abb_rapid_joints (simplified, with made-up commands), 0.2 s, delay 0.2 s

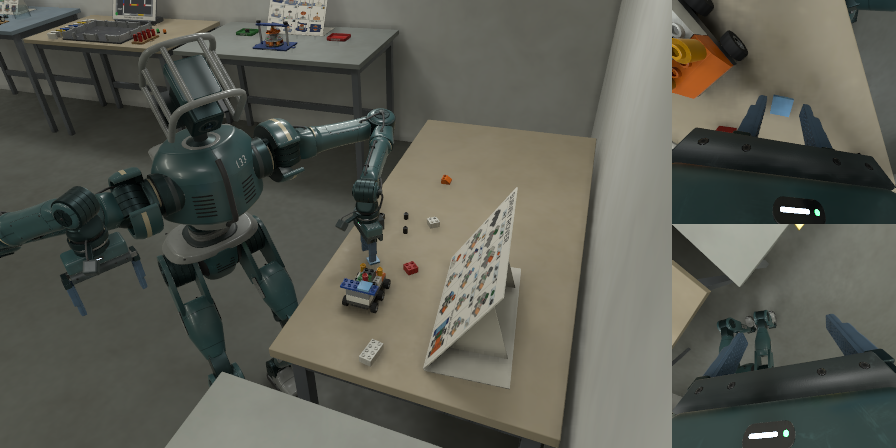R joints 140 69 -110 104 -66 112 -143, 370 -361 306, 0 0 -100, 0 -100 0, 110. L joints 91 80 -104 131 82 -80 -56, 323 313 37, 0 0 -100, -96 28 0, 47. Torso joints 305. Base. Camera 1295 -411 996, -69 44 -58, 58 81 -7
T_ROB_R: MoveAbsJ [139.7,69.0,-109.6,104.2,-66.0,111.9,-143.1], v10, fine, tool0;
T_ROB_R: g_MoveTo 110.0;
T_ROB_L: MoveAbsJ [91.5,80.2,-103.9,130.6,82.1,-80.1,-55.6], v10, fine, tool0;
T_ROB_L: g_MoveTo 46.9;
Set_torso [305.4];
Set_base [0.0,0.0,0.0];

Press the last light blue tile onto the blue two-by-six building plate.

T_ROB_L: MoveAbsJ [90.5,80.2,-104.4,130.1,81.0,-79.0,-55.8], v20, fine, tool0;
